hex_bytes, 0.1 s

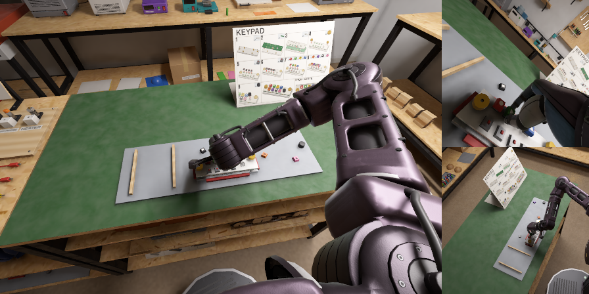R -17 509 360, -1 100 6, -15 -6 99, 5, tips 12 25 105, 13 48 106, 6 38 53, -8 36 48, -18 35 43. Base. Head -24 52. Camera 561, 0 78 62, 100 0 0

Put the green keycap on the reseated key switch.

7FE8007E5800800800FFF800800800800800800800800800800800800800800800800800800800800
